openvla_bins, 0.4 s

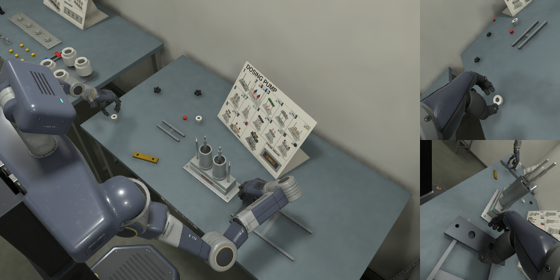R 156 234 1329, 1 61 80, -77 -51 39, 68, tips 15 5 125, 21 88 126, 4 88 125, -12 89 122, -28 91 109. L -448 -131 1615, 0 62 79, -79 49 -38, 28, tips 15 -25 124, 24 -69 126, 6 -68 125, -10 -40 66, -21 -39 60. Base. Camera 2123, 0 -61 -79

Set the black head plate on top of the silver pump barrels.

131 142 146 128 128 128 180 128 128 128 128 128 128 128 128 128 128 128 128 128 128 128 128 128 128 128 128 128 74 128 128 128 128 128 128 128 128 128 128 128 128 128 128 128 128 128 128
